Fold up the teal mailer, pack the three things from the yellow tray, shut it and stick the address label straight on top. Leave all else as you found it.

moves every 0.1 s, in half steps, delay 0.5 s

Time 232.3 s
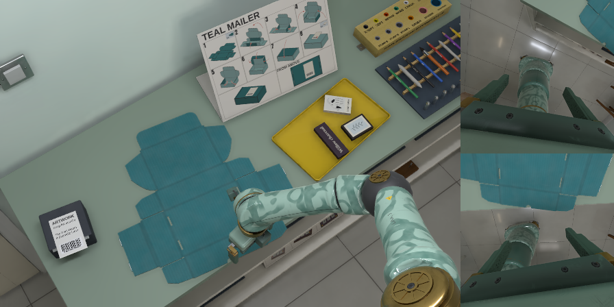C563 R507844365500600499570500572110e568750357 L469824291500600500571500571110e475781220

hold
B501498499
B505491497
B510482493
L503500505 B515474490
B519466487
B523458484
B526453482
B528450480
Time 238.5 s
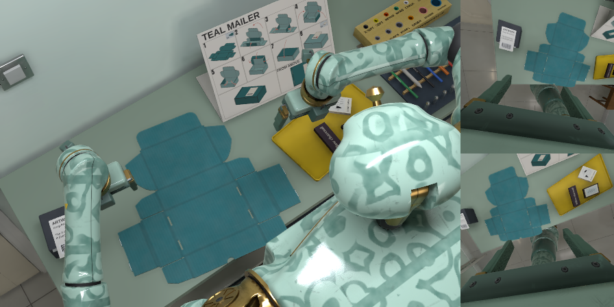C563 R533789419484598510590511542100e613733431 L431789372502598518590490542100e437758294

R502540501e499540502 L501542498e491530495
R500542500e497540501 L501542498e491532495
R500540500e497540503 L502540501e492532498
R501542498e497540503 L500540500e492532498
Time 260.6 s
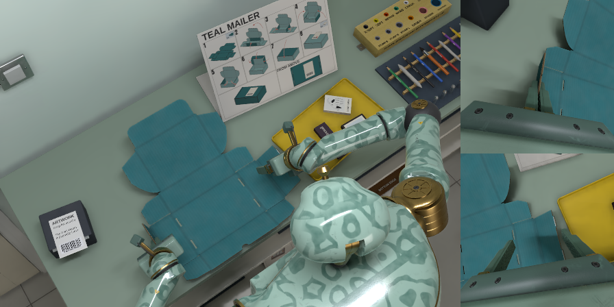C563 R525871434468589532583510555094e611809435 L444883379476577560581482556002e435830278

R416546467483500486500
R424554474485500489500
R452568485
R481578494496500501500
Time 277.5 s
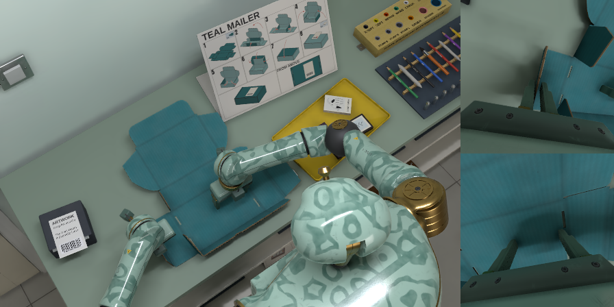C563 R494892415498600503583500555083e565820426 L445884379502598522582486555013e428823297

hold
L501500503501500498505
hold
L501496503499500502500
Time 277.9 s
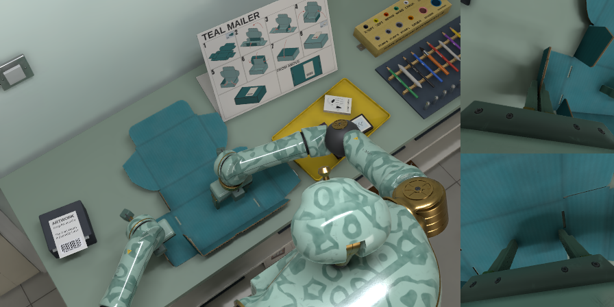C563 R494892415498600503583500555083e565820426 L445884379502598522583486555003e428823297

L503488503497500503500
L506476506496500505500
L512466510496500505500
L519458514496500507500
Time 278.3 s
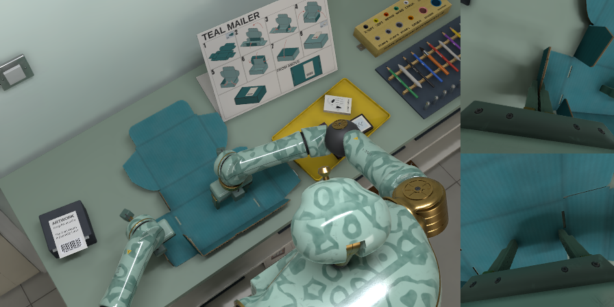C563 R494892415498600503583500555083e565820426 L445884379502597522583486555002e428823297

L526456519496500507500
L532458525496500505500
L539462529496500505500
L544470533496500507500
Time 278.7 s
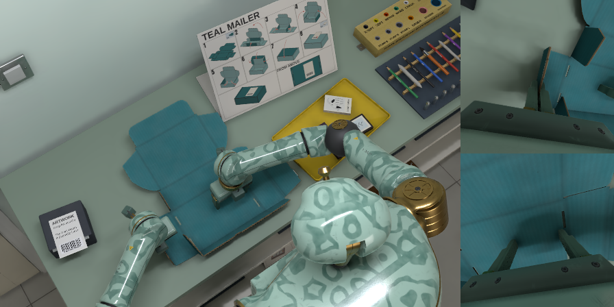C563 R494892415498600503583500555083e565820426 L446880379498598520583490555002e427822298

L544478533498500508500
L542488532498500506500
L537494529498500506500
L523498520
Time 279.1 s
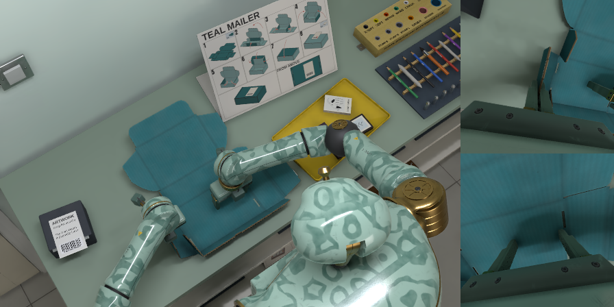C563 R494892415498600503583500555083e564820426 L451871383493599516583497556002e427820306

hold
L501498504
hold
L499498504502500501540
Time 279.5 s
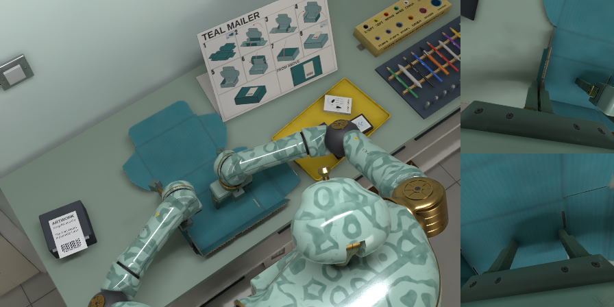C563 R494892415498600503583500555083e564820426 L460867388487598512583504556002e429818319

L496496501502500501540
L490494497502500501540
L484490491501500498540
L482480490501500498540
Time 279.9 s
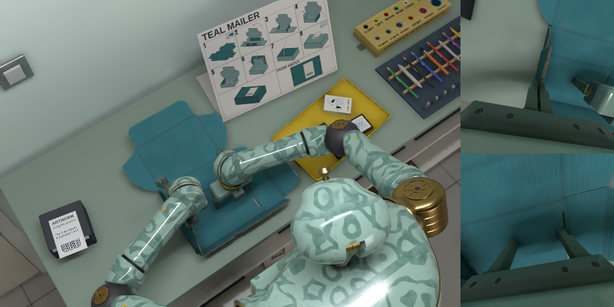C563 R494892415498600503583500555083e564820426 L462867390486598511583505556002e431818323

L485448493500500500526
R506522500500500500497 L497424501498500499495
R509506505501500503500 L524446529494500492500
R515490511501500504473 L552488554492500487486e531496568
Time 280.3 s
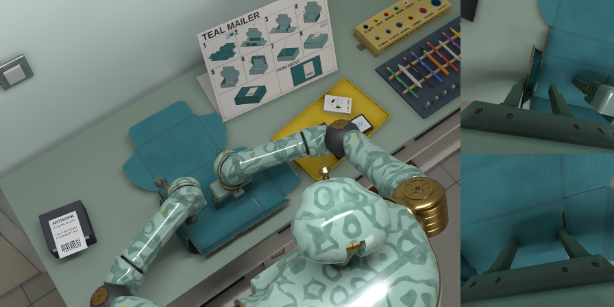C563 R494892415498600503583500555083e564820426 L461866389486598512583505555063e430818322

R534488525498500508500 L561524559490500484500e546522567
R550490535494500511476 L553544546492500487500e546534548
R556498535491500514500 L535566528494500492500
R549502530491500516490 L520584515495500496500
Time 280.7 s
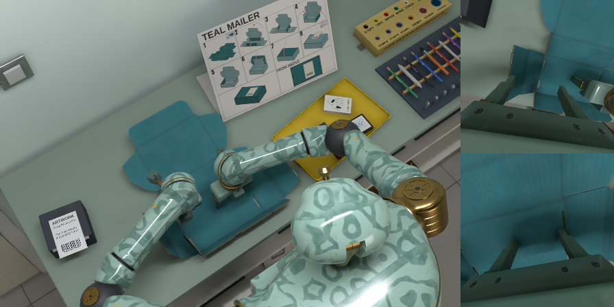C563 R494891415498600503583500555081e565820426 L459855388487598512583505555083e427811322

R531502520493500510500 L509590505
R514500509496500507500 L502588501
R502494501496500505500 L499586497
R503488499495500509490 L499582497
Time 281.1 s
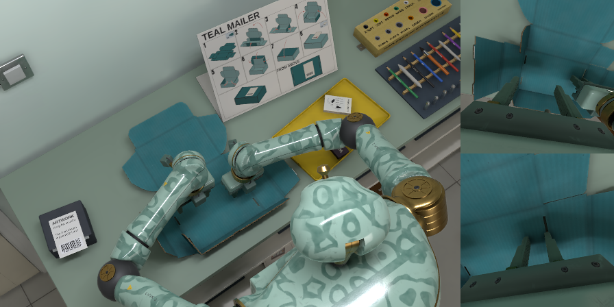C563 R502890420492600500583507555030e574819430 L471861399497600505583500555072e434813334

R514458494498502518500 L501564498
R525426487502506528490 L500542500
R534414477503506530500 L501526498
R541424469502504528500 L501520498
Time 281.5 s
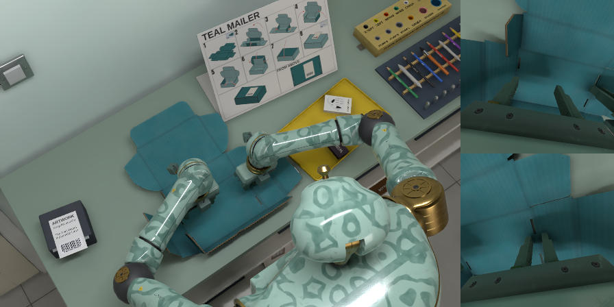C563 R507890424484599496582516555020e586819432 L472879401498600502583500556072e441823335

R552450456500502519500 L501520498
R564474443499502508500 L498524499
R572492433 L499524497
R572504433500500500500
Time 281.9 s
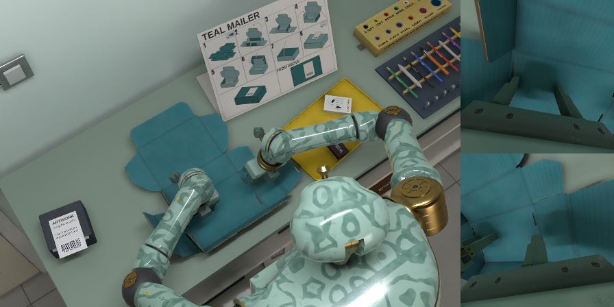C563 R511879422469595496580528553000e597817434 L472891401498600503583500555072e445829333

R559524445504502501500
R544546461510504503500
R524568478513506504500
R511576491517506505500
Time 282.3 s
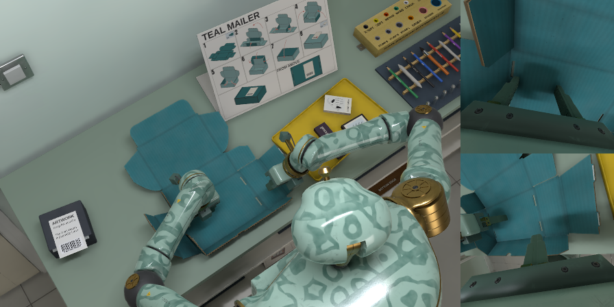C563 R523869412458591497577537551000e614813433 L472892401498600503583500555072e446830333

R505558497513504504500
R502528501
R497510501
hold
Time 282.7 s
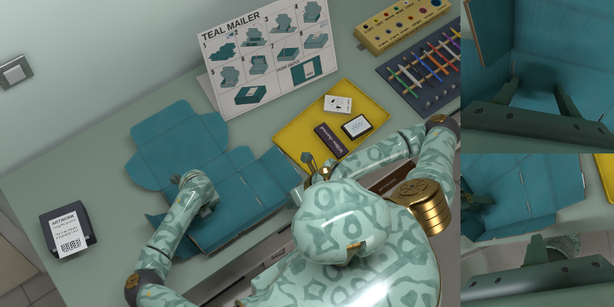C563 R535876401457590503578536552000e624816427 L472892401498600503583500555072e446830333

hold
hold
hold
hold
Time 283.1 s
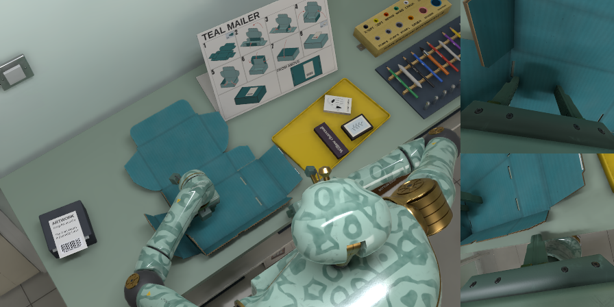C563 R536886400454588510578534552000e626822422 L472892401498600503583500555072e446830333

R496500505
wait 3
R488514532e491492510
R474526561e482490517
R457510568e470492522
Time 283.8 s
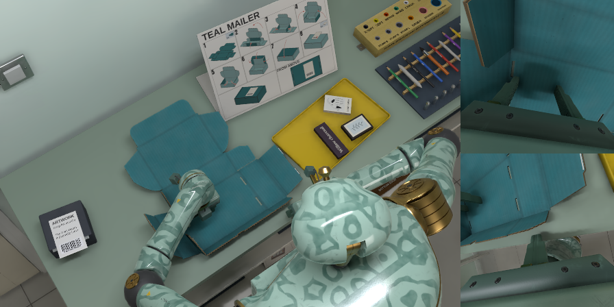C563 R535886401455588510578534552000e626823422 L472892401498600503583500555072e446830333

R445486556e459492525
R434476536493498496500 L499524497
R427478519485494489500
R431484505478490485500
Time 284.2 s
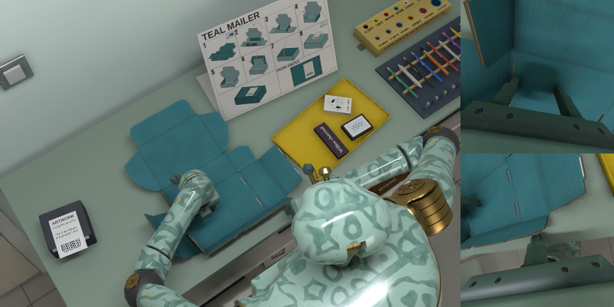C563 R534888405455589510578534552000e625822423 L472892401498600503583500555072e446830333

R439490493474490483500
R454498473474490483500
R468506450476490484500
R477512432482492490500
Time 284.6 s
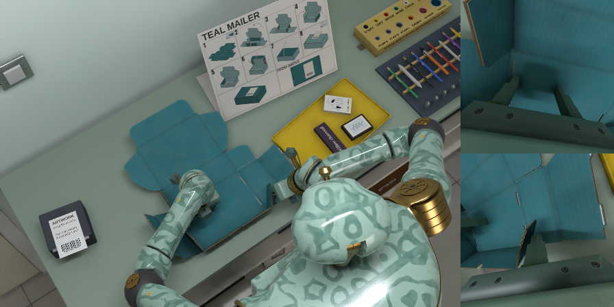C563 R522886414457590507578534552000e616821428 L472892401498600503583500556072e446830333

R483510434
R499502491502500501500
R514492555509504505500
R527490580515508511500
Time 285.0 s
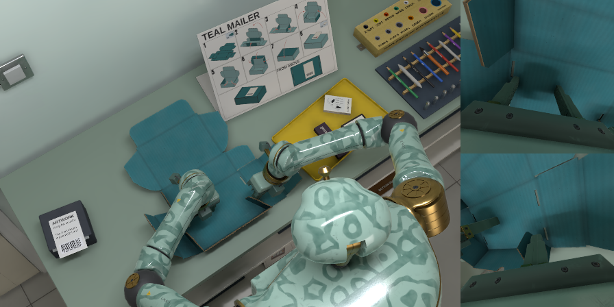C563 R511884411468594488579534552000e600819432 L472892401498600503583500556072e446830333

R533492567522510515500
R534494553521506513500
R528492551514500509500
R504490573511496506500
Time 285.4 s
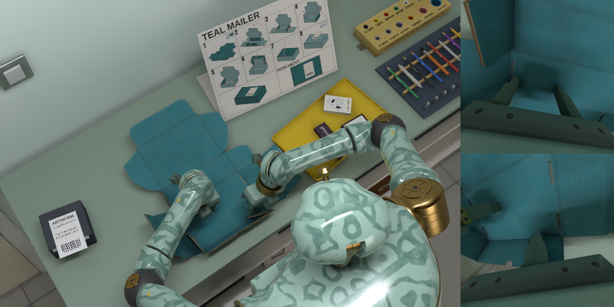C563 R509885404471594484578533552000e593821432 L472892401498600503583500556072e446830333

R479490594511494504500
R469492605510494503500
R474494607508494502500
R486498609
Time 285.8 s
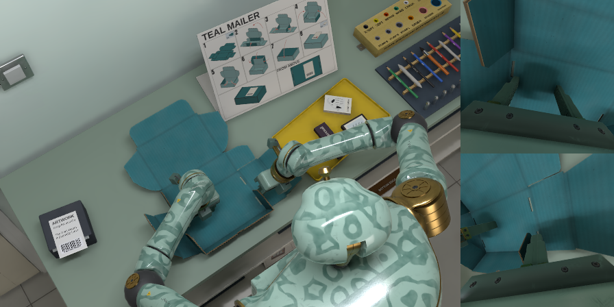C563 R516883417461592498578534553000e606819432 L472892401498600503583500556072e446830333

R494506605
R494522586
R493538563
R494532534
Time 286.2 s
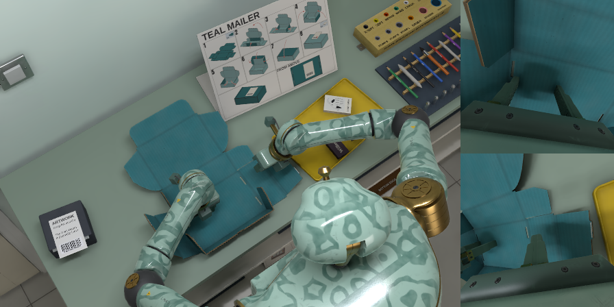C563 R513881437459591503574532559000e606815434 L472892401498600503583500556072e446830333

R495518515
R498508506
hold
hold
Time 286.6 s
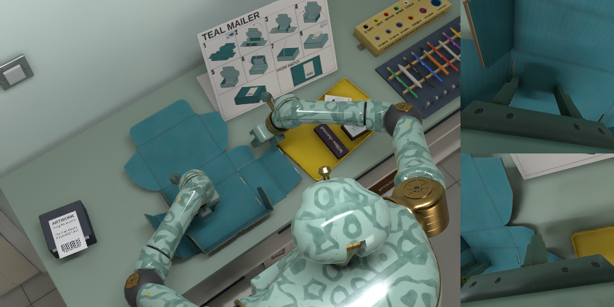C563 R511884456458591503574532560000e602814435 L472892401498600503583500556072e446830333

hold
hold
hold
R498502499
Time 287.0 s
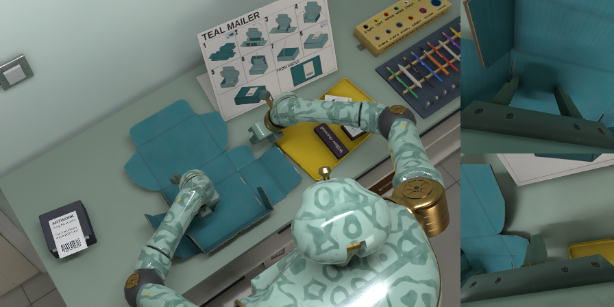C563 R511888459458591503574532560000e598816434 L472892401498600503583500556072e446830333

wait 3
R492512498497498501500
R487520494497498503500
R483518493499498504500
R484506491
R488494490496498505500
R493484489493496508500e511492504
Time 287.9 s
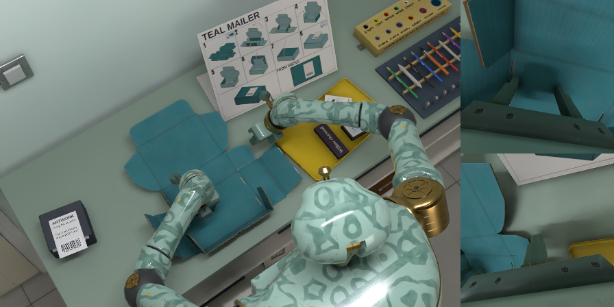C563 R511888459458591503574531560000e598816434 L472892401498600503583500556072e446830333

R490478484489494513500
R486476479488494517500
R476474469485492522500
R467474460485492522500
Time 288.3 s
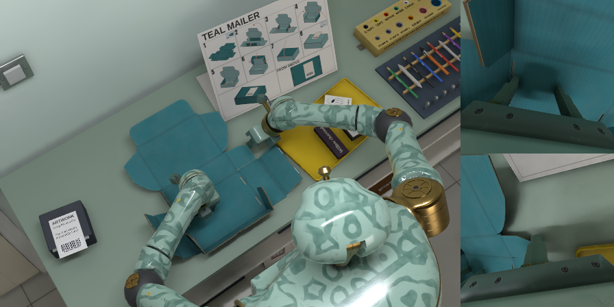C563 R508890457456590502572534560000e596818433 L472892401498600503583500556072e446830333

R461476456
R465476458500500500500
R468486454504502493500
R468498450505504491500
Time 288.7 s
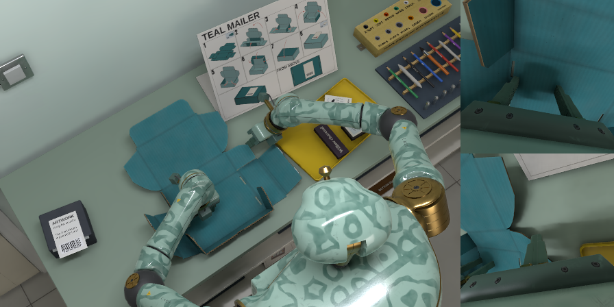C563 R507886455449586496567543560000e600817434 L472892401498600503583500556072e446830333

R465514451505504491500
R459526458506504489500
R452532466506502489500
R448532473505502491500
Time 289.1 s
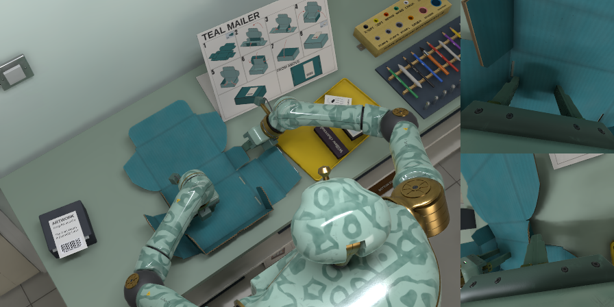C563 R501880446442581489561552560000e600818433 L472892401498600503583500556072e446830333

R457528484504502495500
R473524493
R499504502
R523482507497498501500
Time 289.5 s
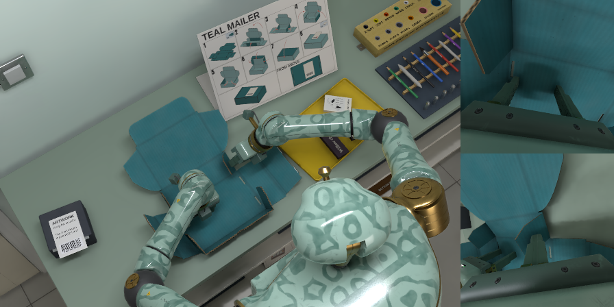C563 R494882436447585494566545560000e593819433 L472892401498600503583500556072e446830333

R543468522496498507500
R557462537493496510500
R561462551492496512500
R557462558493496510500
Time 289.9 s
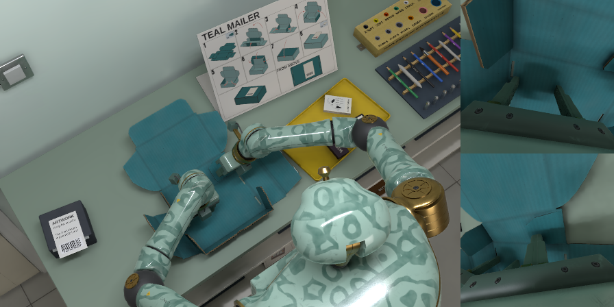C563 R485888432451587497569541560000e582822430 L472892401498600503583500556072e446830333

R561458547494498506500
R566452529497498503512e567460509
R577460510497502495500
R583476495497506489531
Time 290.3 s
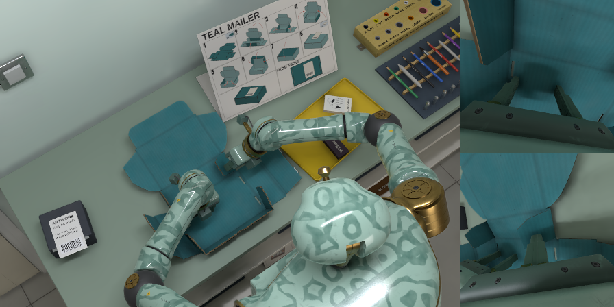C563 R493882436448585494566545560000e592819433 L472892401498600503583500556072e446830333

R590496482495510482500
R591510477496512480511
R579524477496510480500
R561536479497508484500
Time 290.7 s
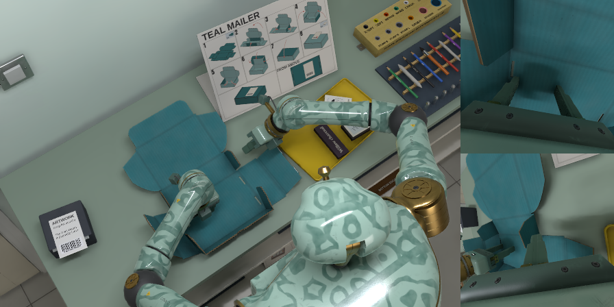C563 R506873445443582490562551560000e607813435 L472892401498600503583500556072e446830333

R535548484
R516554490
R504540495
R501520498
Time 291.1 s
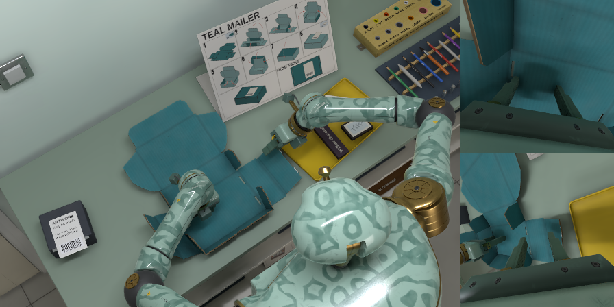C563 R525870442451587492571545554042e621806433 L472892401498600503583500556072e446830333

hold
hold
hold
hold
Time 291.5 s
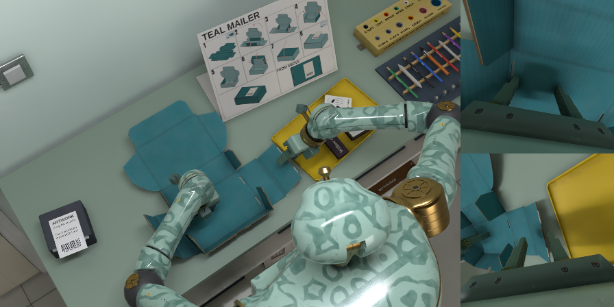C563 R534879439457590492576541551042e625807431 L472892401498600503583500556072e446830333

hold
hold
R499500504
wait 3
R485502495
R472502489501498498497
R472494489
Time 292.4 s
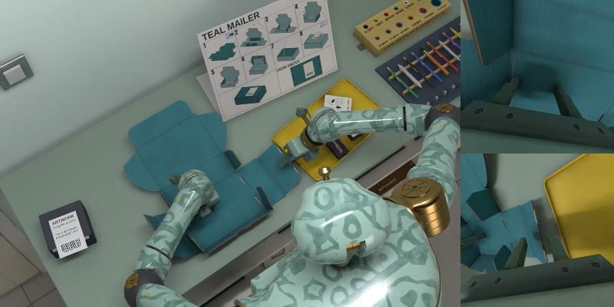C563 R534881438457590492576541551042e625808431 L472892401498600503583500556072e446830333

R480488491501500498495
R483486493501500498500
R486490491501500496495
R486496491505500491500
R484506491509500486495
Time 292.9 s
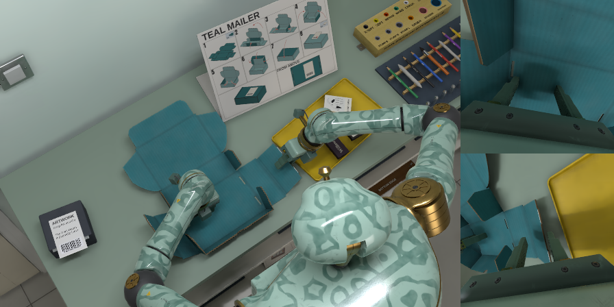C563 R531882437457590492576540552039e623809431 L472892401498600503583500556072e446830333

R482516490512500481500
R483520493515500478495
R489522496515500478500
R494520500512500481495
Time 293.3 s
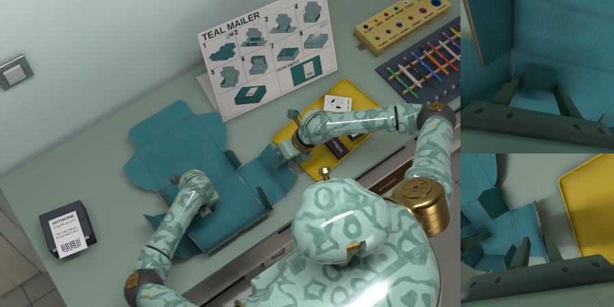C563 R528879435459591493576538552029e620809432 L472892401498600503583500556072e446830333

hold
R499504502501500496496
hold
R497504501500500500497
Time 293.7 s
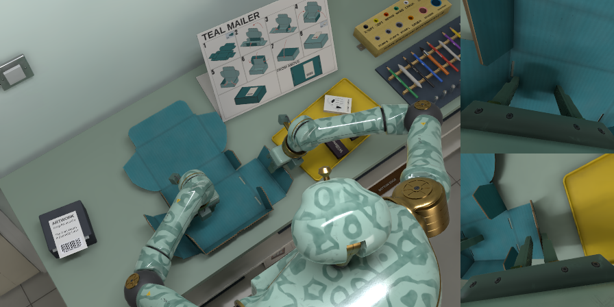C563 R525881433471596501580524555019e611811434 L472892401498600503583500556072e446830333

hold
R499502502500500500497
hold
hold
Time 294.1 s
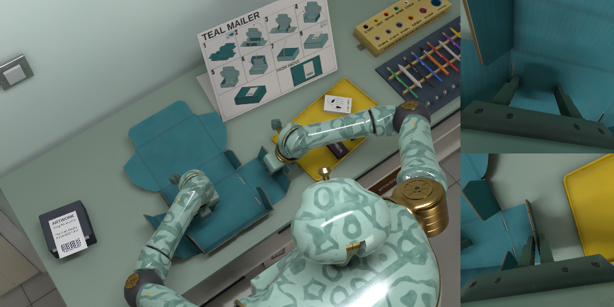C563 R525883433479598506582514556010e606812435 L472892401498600503583500556072e446830333

hold
R497500501
R497496501501502498505
R496488499501502496500
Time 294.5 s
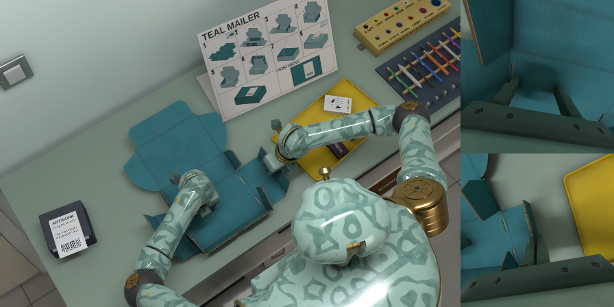C563 R525884433479598507581514556002e606812435 L472892401498600503583500556072e446830333

R490476497504502495500
R487466494504502493500
R480458490504502493500
R473456485504502493500
R464458480504500493500
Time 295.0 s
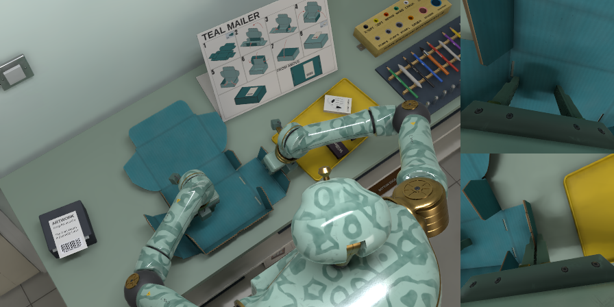C563 R525883433480598507581513557002e606812435 L472892401498600503583500556072e446830333

R457462476504500493500
R454470473504500493500
R452478472504502493500
R454486473504502493500
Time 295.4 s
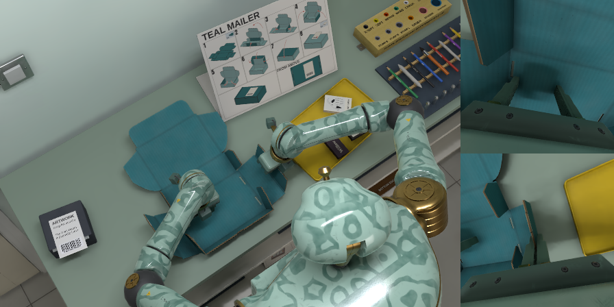C563 R522875431485598511582506557002e602809437 L472892401498600503583500555072e446830333

R459492477504502495500
R473494487
R489496496500502500500
hold
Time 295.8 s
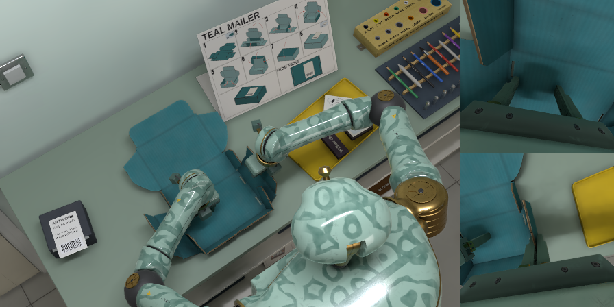C563 R514868425491599515582499557002e590805439 L472892401498600503583500556072e446830333

hold
R501494504499502502540
R506490508499502502540
R513486512500500500540
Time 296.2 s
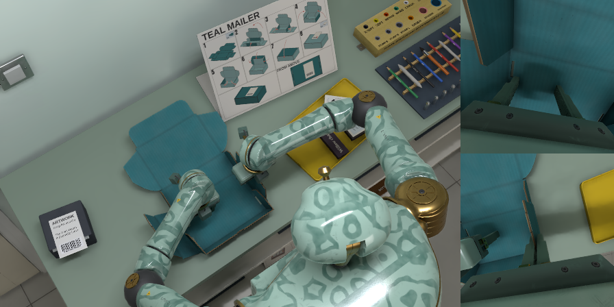C563 R508867421495598518582494557002e578804438 L472892401498600503583500556072e446830333

R517480514498500499540
R511448512498500499540
R504422508498496499527
R491442510496472499500
R482482517492446498500
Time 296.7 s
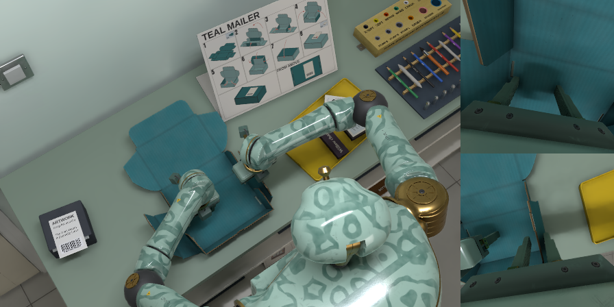C563 R509866422494598518582494557041e579804438 L472892401498600503583500556072e446830333

R477506520489432496500
R476508522489428496500
R477508520490428497500
R477506520490428497500
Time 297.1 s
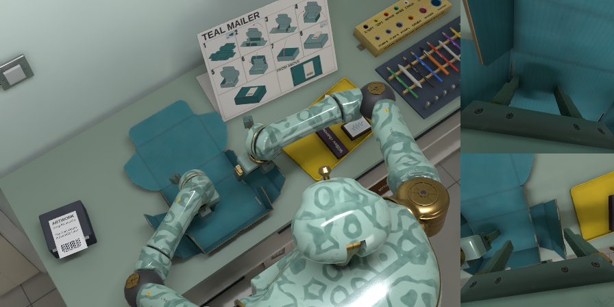C563 R511856424494598517581495558106e582797440 L472892401498600503583500556072e446830333

R477506518490428497500
R479508521490428497500
R478518524490428497500
R476528530490428499500
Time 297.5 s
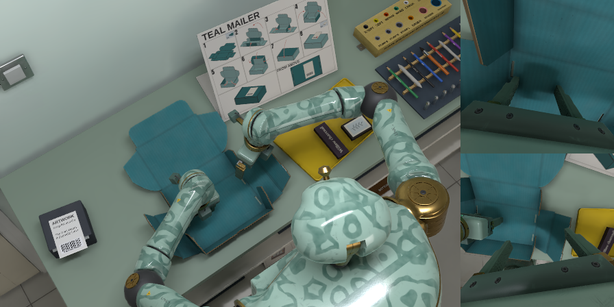C563 R507854427491599506549499587106e583799440 L472892401498600503583500556072e446830333

R475542534490430499500
R475556534490436497500
R482560524494458498500
R492558512500482500500
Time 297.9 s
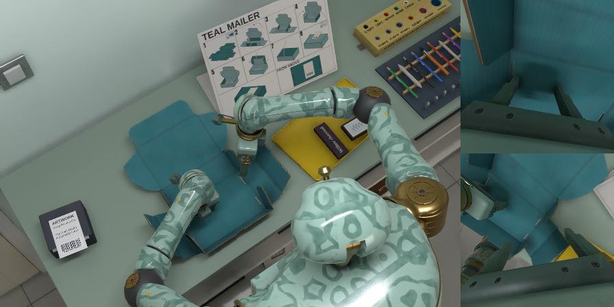C563 R503856431493600495499505600106e579802439 L472892401498600503583500556072e446830333

R498540506502496501500
R499520502
hold
R499502502
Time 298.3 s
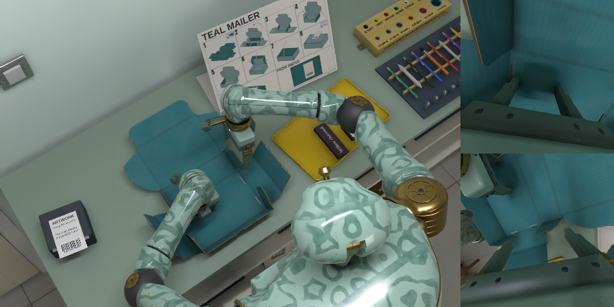C563 R498864438500599484451514586106e569807434 L472892401498600503583500556072e446830333

hold
hold
R507508492495498496500
R514514483491498495500
